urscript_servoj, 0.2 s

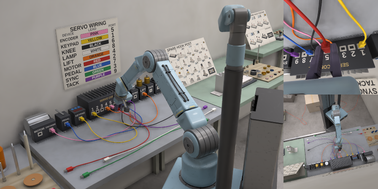R joints 39 49 7 84 -11 26 -12, 621 -377 885, 38 -20 -90, 45 90 -1, 16. Torso joints 500. Base. Camera -150 1066 1705, 36 -84 -41, -93 -38 -3
servoj([0.6815, 0.8539, 0.1237, 1.4686, -0.1955, 0.4465, -0.2038])
rq_move(200)
set_torso([0.500])
set_base([0.000, 0.000, 0.0000])

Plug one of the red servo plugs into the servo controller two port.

servoj([0.5659, 0.9197, 0.0715, 1.3378, -0.2047, 0.5143, -0.1448])
rq_move(255)
set_base([0.000, 0.000, 0.0004])
